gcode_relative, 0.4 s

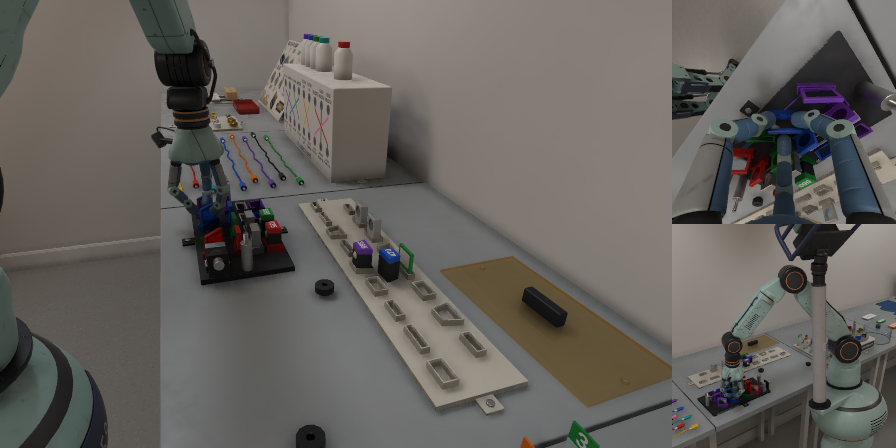R 229 405 55, 3 -2 -100, 97 23 2, 24, tips 0 -20 147, 16 9 146, -19 11 147. Base. Camera 185 -399 393, 32 84 -43, 94 -35 3

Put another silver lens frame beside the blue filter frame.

G91 G1 X34.3 Y-8.6 Z47.6 A0.4 B0.8 C6.2 S44.6
M100 (thumb) 0.0 1.1 0.1
M100 (index) -1.4 -1.1 0.3
M100 (middle) 3.6 -2.1 -0.2
